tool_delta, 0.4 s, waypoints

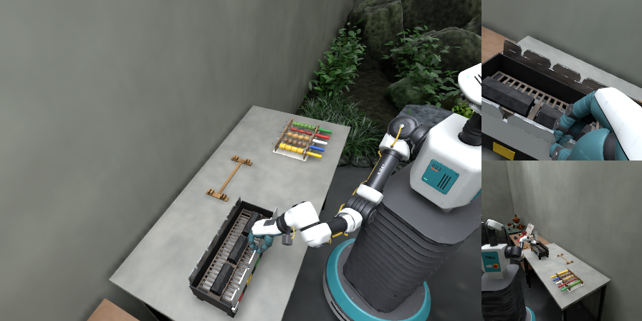R 4 867 455, -21 94 -25, -90 -9 42, 0, tips 16 42 122, 23 57 124, 7 55 124, -9 41 58, -20 37 56. Base. Camera 1030, -4 69 72, 100 6 0

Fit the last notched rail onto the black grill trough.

R493499506500503500500t502518492i498492497m499490495r500500500l501500500 B500500500
